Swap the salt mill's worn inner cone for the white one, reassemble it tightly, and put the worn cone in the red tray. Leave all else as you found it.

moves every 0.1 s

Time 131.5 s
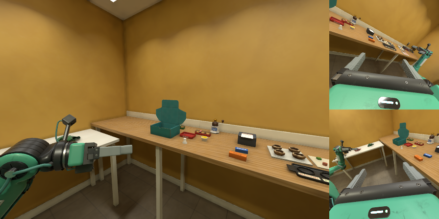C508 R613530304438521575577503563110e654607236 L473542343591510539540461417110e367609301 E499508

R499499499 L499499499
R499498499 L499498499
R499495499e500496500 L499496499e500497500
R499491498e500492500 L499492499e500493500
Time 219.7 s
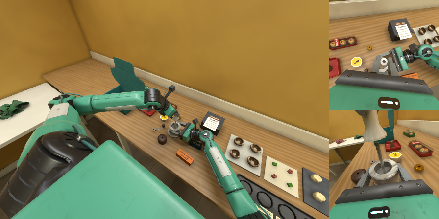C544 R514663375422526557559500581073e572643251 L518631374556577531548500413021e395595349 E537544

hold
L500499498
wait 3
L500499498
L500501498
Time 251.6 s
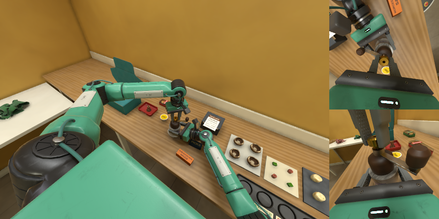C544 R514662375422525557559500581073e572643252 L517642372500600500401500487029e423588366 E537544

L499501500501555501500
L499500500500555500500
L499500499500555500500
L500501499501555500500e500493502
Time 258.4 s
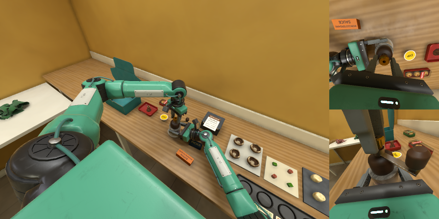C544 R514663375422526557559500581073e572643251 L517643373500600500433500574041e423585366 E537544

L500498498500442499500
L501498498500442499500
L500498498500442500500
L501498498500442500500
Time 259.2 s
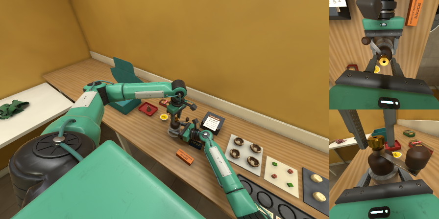C544 R514662375422526557559500581073e572643251 L517643373500600499433499426041e423590365 E537544

L500499498501442500500
L500499498501442500500
L500499498501442500500
L500498499500442499500
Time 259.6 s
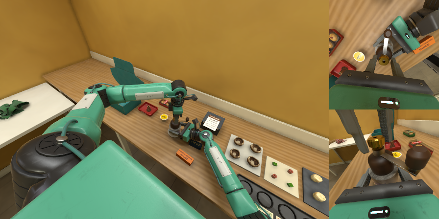C544 R514662375422526557559500581073e572643251 L517643372500600500510500400041e424593364 E537544

L500499498500442499500
L500498499500442500500
L501499498500442500500
L501499498501442500500
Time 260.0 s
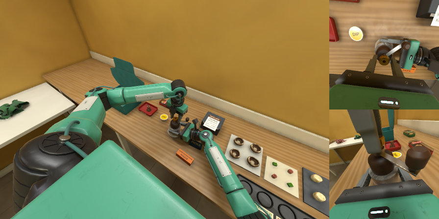C544 R514662375422526557559500581073e572643251 L517643373500600499580500440041e424596363 E537544

L500499498500442500500
L500498499500442500500
L500499499500442500500
L500498498501442500500
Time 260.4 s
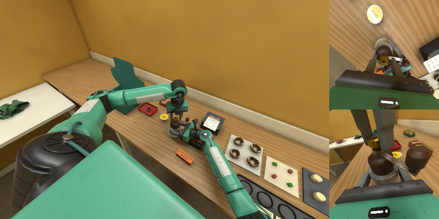C544 R514662375422526557559500581073e572643251 L517643373500600500598500519041e425600361 E537544

L500498497500443500500
L500498498500452500500e503506498
L500499499500466500480
L500499499501493500500
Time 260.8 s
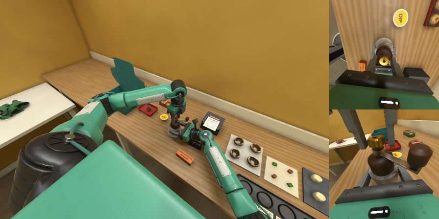C544 R514662375422526557559500581073e572643251 L517643373500600499564501577031e425603360 E537544

L500499498501519500500
L501499498500540500500
L501499498500552500500
L500499498500557500500
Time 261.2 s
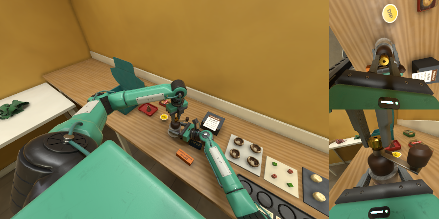C544 R514662375422526557559500581073e572643251 L517643373500600499592500539028e425601361 E537544

L500499498501558500490
L500499498501559500500
L500499498500558501500
L500499498500558501500
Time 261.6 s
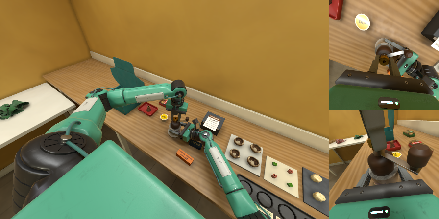C544 R514662375422525557559500581073e572643251 L517643373500600500591500458028e424597363 E537544

L500499498500558500500
L500499498500558500500
L500499498501558500500
L500499498501558500500
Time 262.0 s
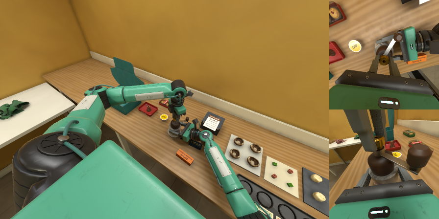C544 R514662375422526557559500581073e572643251 L517643373500600500530499405028e423594364 E537544

L500500498501558500500
L500500498500558501500
L500500498500558501500
L500500498500558500500
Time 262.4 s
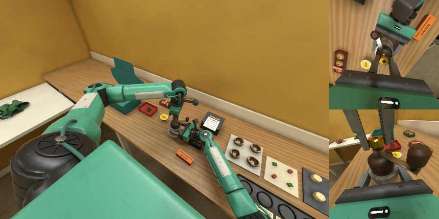C544 R514662375422526557559500581073e572643251 L517643373500600499450499413028e423591365 E537544

L500500498501559500500
L500500498501559500500
L500500498500558500500
L501500498500558500500
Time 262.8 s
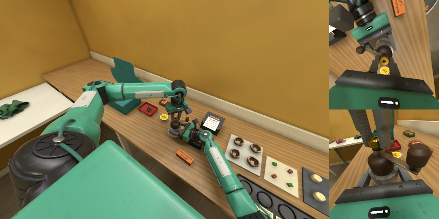C544 R514662375422526557559500581073e572643252 L517643373500600500402500479028e423589366 E537544

L501500498500558500500
L500500498501558500500
L500500497500558500500e499493502
L501500497500558500500
